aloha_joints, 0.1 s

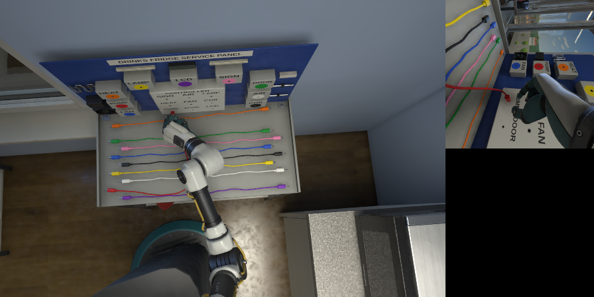R joints 8 12 106 37 -51 -80, 567 -240 122, 75 -21 -62, 40 90 17, 10, tips 15 29 124, 15 65 125, 7 43 74, -10 40 66, -21 39 59. Torso joints 440. Base. Camera 236 -290 1270, 17 -6 -98, -32 -95 0
[0.138, 0.214, 1.856, 0.651, -0.892, -1.402, 0.11, 0.015, 0.029, 0.124, 0.015, 0.065, 0.125, 0.007, 0.043, 0.074, -0.010, 0.040, 0.066, -0.021, 0.039, 0.059, 0.440, 0.000, 0.000, 0.000]

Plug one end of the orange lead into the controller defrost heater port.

[0.094, 0.226, 1.888, 0.504, -0.796, -1.067, 0.11, 0.016, 0.028, 0.124, 0.015, 0.065, 0.126, 0.006, 0.043, 0.073, -0.010, 0.040, 0.066, -0.021, 0.039, 0.059, 0.440, 0.000, 0.000, 0.000]
